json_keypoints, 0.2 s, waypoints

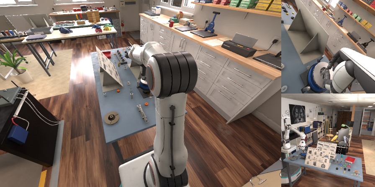R 657 -193 156, -1 -1 -100, 45 -89 0, 4, tips 25 49 154, 25 85 157, 9 62 105, -14 58 93, -30 56 85. Base. Head -22 45. Camera 17 125 689, 66 -27 -71, -37 -93 0
{"arm": {"points": [658.6, -192.3, 275.8, 651.7, -182.6, 155.8, 662.4, -203.6, 155.8], "thumb": [24.9, 48.8, 154.2], "index": [25.4, 85.3, 156.8], "middle": [9.2, 62.0, 105.2], "ring": [-14.1, 57.5, 93.2], "little": [-30.2, 55.6, 84.6]}, "base": [0.0, 0.0, 0.000], "head": [-0.384, 0.782]}

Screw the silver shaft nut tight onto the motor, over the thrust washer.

{"arm": {"points": [656.5, -194.5, 277.2, 648.8, -186.4, 157.2, 665.2, -203.5, 157.3], "thumb": [25.0, 49.1, 154.1], "index": [25.1, 84.9, 156.7], "middle": [9.1, 62.2, 105.5], "ring": [-14.2, 57.7, 93.1], "little": [-30.5, 55.9, 84.4]}, "base": [-0.1, 0.0, 0.000]}
